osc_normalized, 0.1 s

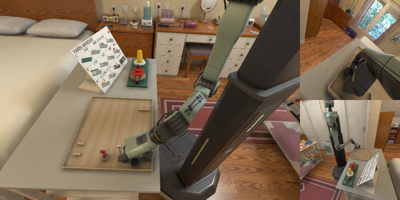R -47 446 22, 3 10 -99, 31 94 11, 16, tips 23 31 129, 23 80 131, 8 53 80, -13 49 72. Base. Camera -282 526 630, 62 -35 -70, -45 -89 5

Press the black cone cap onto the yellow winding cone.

[0.001, -0.003, 0.028, 0.000, 0.000, 0.000, 0.98, 0.000, 0.000, 0.000, 0.000, 0.000, 0.000, 0.000, 0.003, -0.009, 0.000, 0.004, -0.009, 0.000, 0.000, 0.000]
